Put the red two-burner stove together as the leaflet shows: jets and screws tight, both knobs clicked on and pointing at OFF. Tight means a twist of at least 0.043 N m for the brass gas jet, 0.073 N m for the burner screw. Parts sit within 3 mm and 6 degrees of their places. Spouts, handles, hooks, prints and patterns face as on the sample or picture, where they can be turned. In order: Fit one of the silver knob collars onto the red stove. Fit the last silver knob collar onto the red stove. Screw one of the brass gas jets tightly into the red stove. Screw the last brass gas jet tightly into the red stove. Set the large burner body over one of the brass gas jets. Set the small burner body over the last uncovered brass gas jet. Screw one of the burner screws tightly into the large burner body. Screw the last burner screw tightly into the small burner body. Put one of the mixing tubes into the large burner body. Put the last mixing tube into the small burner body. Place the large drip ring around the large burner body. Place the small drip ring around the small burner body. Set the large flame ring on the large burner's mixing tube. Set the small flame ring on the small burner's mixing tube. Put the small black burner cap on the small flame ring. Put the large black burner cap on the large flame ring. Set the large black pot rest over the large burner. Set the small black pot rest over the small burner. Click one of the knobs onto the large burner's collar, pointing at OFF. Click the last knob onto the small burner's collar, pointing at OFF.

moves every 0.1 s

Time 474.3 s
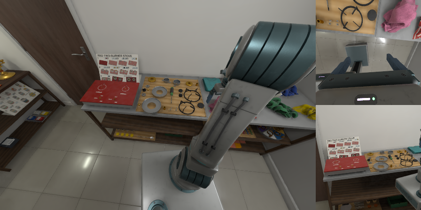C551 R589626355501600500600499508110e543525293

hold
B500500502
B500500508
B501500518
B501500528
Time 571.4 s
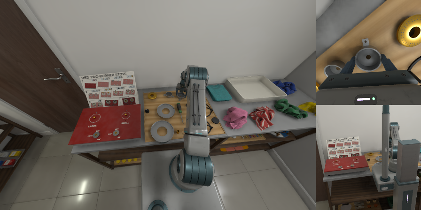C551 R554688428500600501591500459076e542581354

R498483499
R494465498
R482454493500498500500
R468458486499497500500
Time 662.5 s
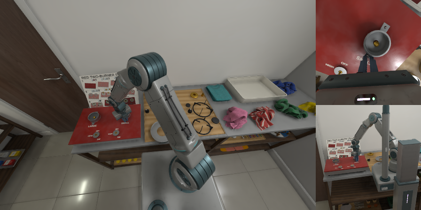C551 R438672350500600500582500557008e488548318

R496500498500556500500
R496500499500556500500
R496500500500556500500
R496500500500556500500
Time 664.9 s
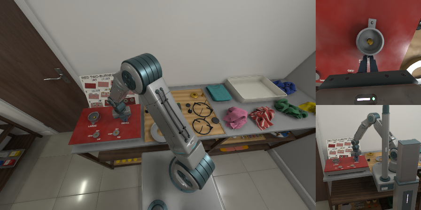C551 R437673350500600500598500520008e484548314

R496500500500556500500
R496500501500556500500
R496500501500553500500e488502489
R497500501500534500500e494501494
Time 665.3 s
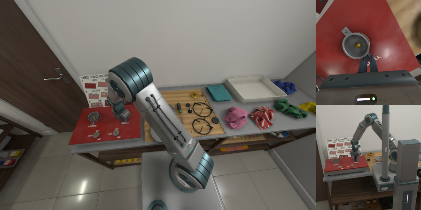C551 R436673350500600500588500453008e478549308

R499500500500510501510
R501500499500480501504
R503500499500457500500
R504500499500446500500
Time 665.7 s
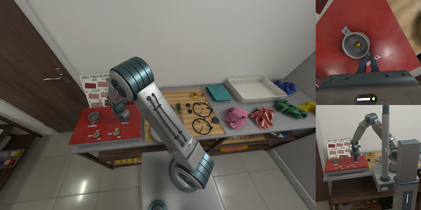C551 R436672350500600500592501461012e480548310

R504500500500444500500
R504500500500444500500
R504500501500443500500
R504500502499443500500
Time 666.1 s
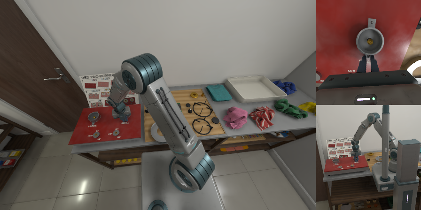C551 R437673350500600500592500538012e486548316

R503500502500448500500
R502500502500467500500
R500500500500490500488
R499500499500519500500
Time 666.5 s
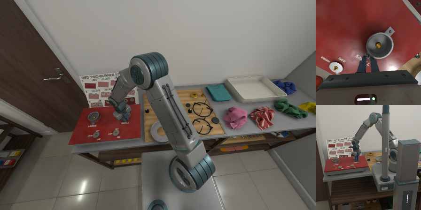C551 R438673351500600500564500577012e490549321

R498500498500542500500
R497500498500554500500
R496500498500557500500
R496500499500557500500
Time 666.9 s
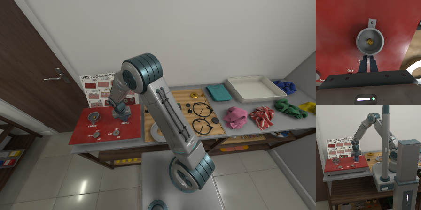C551 R437673350500600500598500520008e484548315

R496500500500556500500
R496500500500556500500
R496500501500552500500
R497500501500534500500
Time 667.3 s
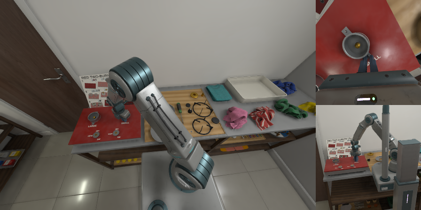C551 R436672350500600500584500446008e478549308

R499500500500514500500
hold
hold
R501500499500477501510
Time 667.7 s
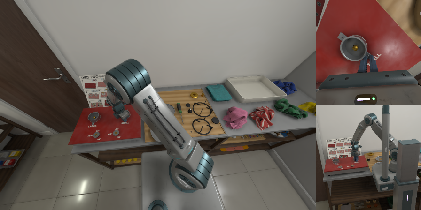C551 R435672350500600500576500436008e477549307

R502500498500455501504
R504500499500444500500
R504500500500444500500
R504500501500444500500
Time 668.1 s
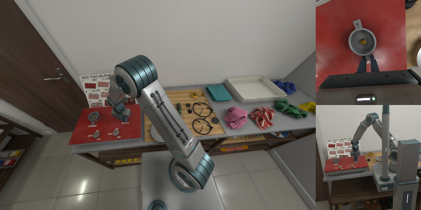C551 R436673350500600500599500490012e482548312

R504500501500444500500
R504500502500444500500
R503500502500447500500
R502500502500466500500
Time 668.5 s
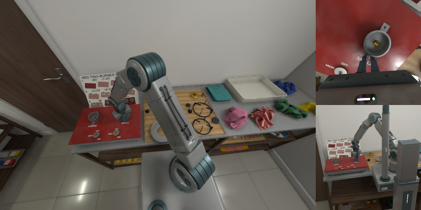C551 R438673351500600500571500570012e489549319

R501499500500490500488
R499500499500520500500
R498500498500543500500
R497500498500554500500
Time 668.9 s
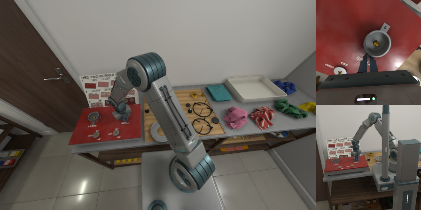C551 R438673350500600500582500557008e487548318

R497500498499556500500
R496500499499556500500
R496500500500556500500
R496500500500556500500e487501487
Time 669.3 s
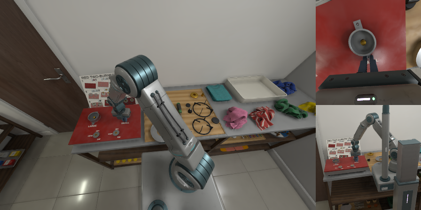C551 R436672350500600500598500481008e481548311

R496500501500553500500
R497500500500534500500
R499500500500510500510
R501500499500480501504
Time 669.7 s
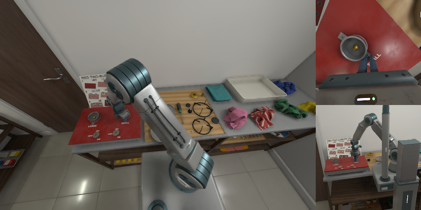C551 R435673350500600500577500436008e477549308

R502500498500457501500
R504500499500446500500
R504500500500443500500
R504500501500443500500
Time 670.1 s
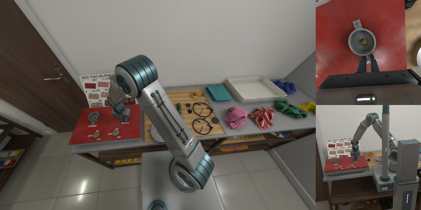C551 R436673350500600500600500499012e483548313

R504500501500444500500
R504500502500444500500
R503500502500448500500
R502499502500466500500
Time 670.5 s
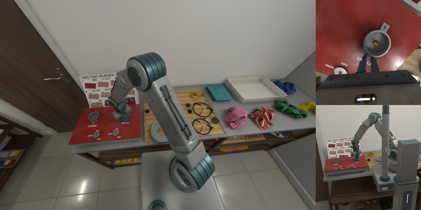C551 R438673351500600500577500564012e489549319

R500499500500490500488
R499500499500520500500
R498500498500543500500
R497500498500554500500
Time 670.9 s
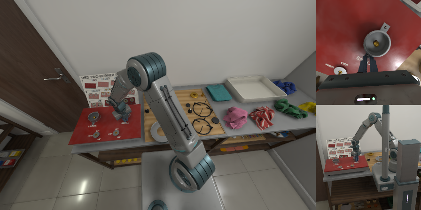C551 R438672350500600500582500557008e487548318

R496500498500556500500
R496500499500556500500
R496500500500556500500
R496500500500556500500
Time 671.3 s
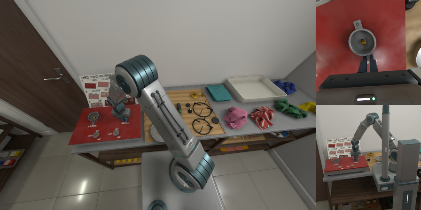C551 R436672350500600500600500491008e481548311

R496500501500553500500
R497500501500534500500
R499500500
R499500500500502500500
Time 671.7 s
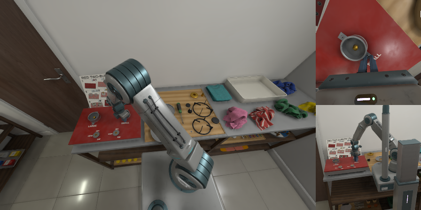C551 R435672350500600500577500436008e477549307

hold
hold
R501500499500477501510
R502500498499455501505
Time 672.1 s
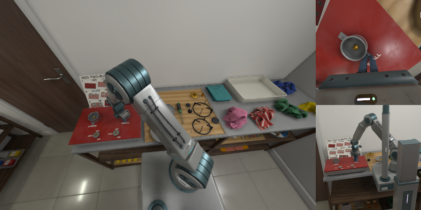C551 R435672350500600501582501443016e478549308

R504500499499443500500
R504500500500443500500
R504500500500444500500
R504500501500444501500
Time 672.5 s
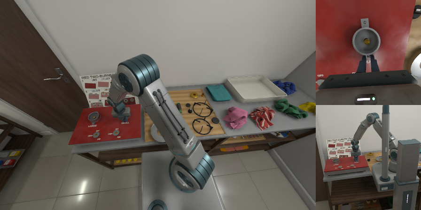C551 R437673350500600500600500509013e484548314

R504500502500444501500e518502520
R503500502500447500500
R502500502500466500500
R500500500500490500487
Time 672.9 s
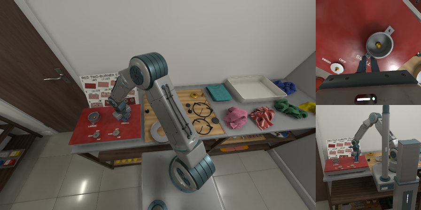C551 R438673351500600499564500577013e490549321

R499500499500520500500
R498500498500543500500
R497500497500554500500
R497500498500556500500
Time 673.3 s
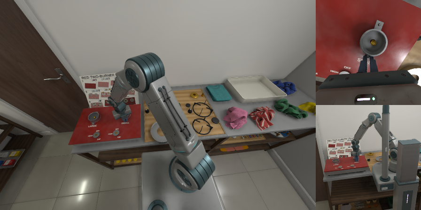C551 R437673350500600500592501540008e486548317

R496500499500556499500
R496500499499557499500
R496500500500556500500
R496500500500552500500
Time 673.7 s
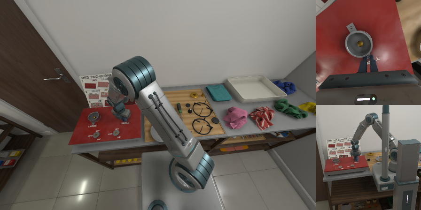C551 R436673350500600500592500462008e480549310

R497500500500534500500
R499500500500510500510
R501500499500479501505
R503500498500455501500
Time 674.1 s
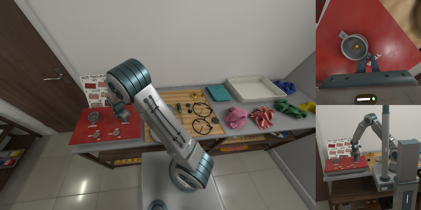C551 R435673350500600500584500445013e478549308

R504500499500443500500
R504500500500441500500
R504500501500441500500
R504500501500445500500
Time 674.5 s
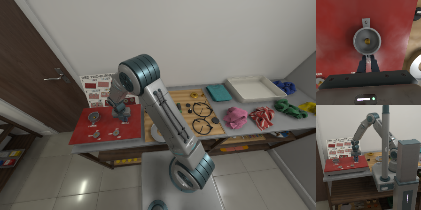C551 R437673350500600500597500523013e484548315

R502500501500464500500
R500500500500489500487
R499500499500520500500
R497500498500545500500
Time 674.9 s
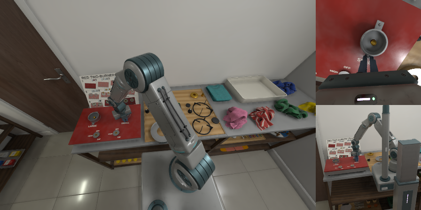C551 R437673350500600500587500549008e486548316

R496500499500557500500
R496500499499559500500
R496500500499560500500
R496500501500556500500
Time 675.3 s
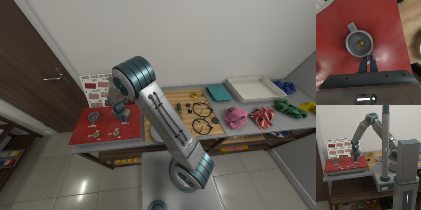C551 R436673350500600500596500474008e479549310

R497500501500536500500
R499500500500514500500
hold
hold
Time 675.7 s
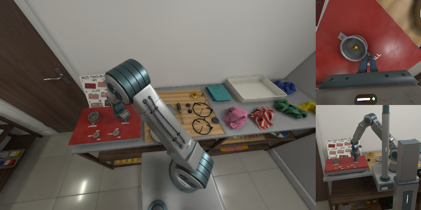C551 R435673350500600500577500436008e477549307

R501500499500481500510
R502500499500463501505e513498513
R503500499500453501500
R504500501500452500500
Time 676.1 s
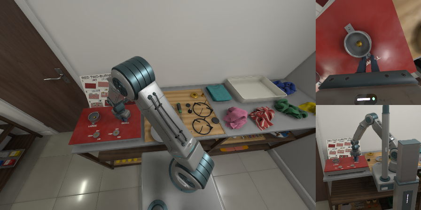C551 R436673350499600500593501464013e481548311

R503500501500452500500
R502500502500452500500
R502500502500452500500
R501500502500456500500
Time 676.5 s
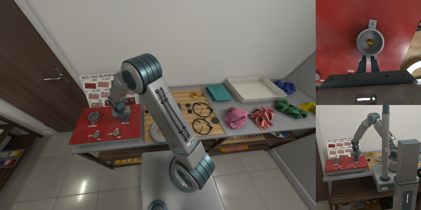C551 R437673351500600500592500539013e486549316

R500499502500472500500
R500499501500489500487
R500500500
hold
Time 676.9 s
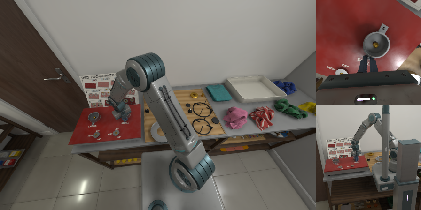C551 R437673351500600500580500560008e487549318

hold
R500500499500503500500
R500500499500521500500
R499500499500540500500
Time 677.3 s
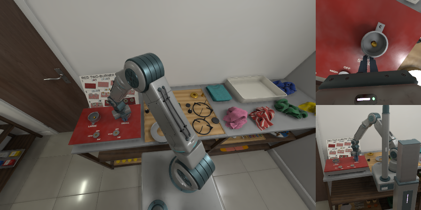C551 R437673351500600500586500552008e487549317

R499500499499551500500
R498500499499549500500
R499500499500532500500
R499500499500513500500
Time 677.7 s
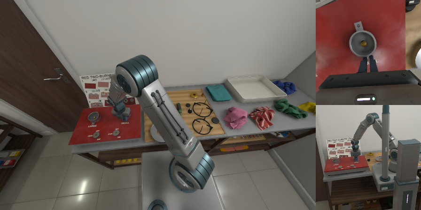C551 R437672351500600500600500491007e482548313

R500501499500503500500
hold
hold
R499501500500518500500
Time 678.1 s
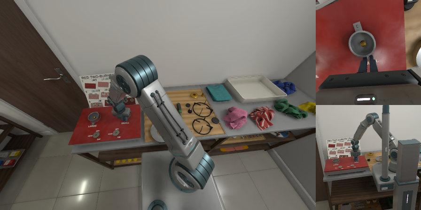C551 R436672351500600500599500489007e482548312

R499501500500535500500
R499501500500529500500
hold
hold
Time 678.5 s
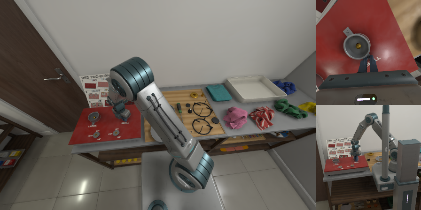C551 R436672351500600500590500457008e479549309

hold
R499501499500501500510
R499501499500501500506
hold
hold
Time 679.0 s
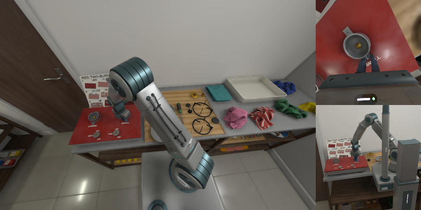C551 R436673351500600500590500456014e479549309

R501500501
hold
hold
hold
R500484500
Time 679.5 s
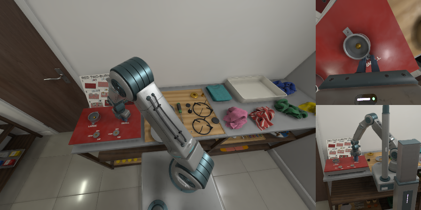C551 R436673351500600500590500456014e479549309

R502467500
R510455504
R521456509499500500522
R537467518
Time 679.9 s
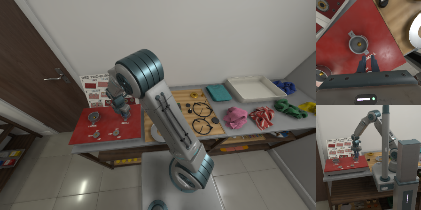C551 R440657353500600500590500456026e487541305

R550480525500501500500
R559494529
R562503529500501500500
R563508529500501500500
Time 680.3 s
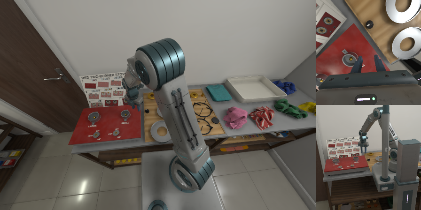C551 R463653363499600500589501455036e499536307

R562509529500502500500
R562509530
R562509530
R562508530500501500500
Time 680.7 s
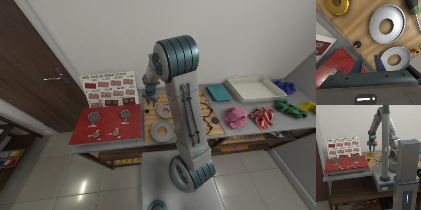C551 R485656374499600500589501454036e509537315

R562508529500502500500
R563509529
R562509530500501499500
R562509530500501499500
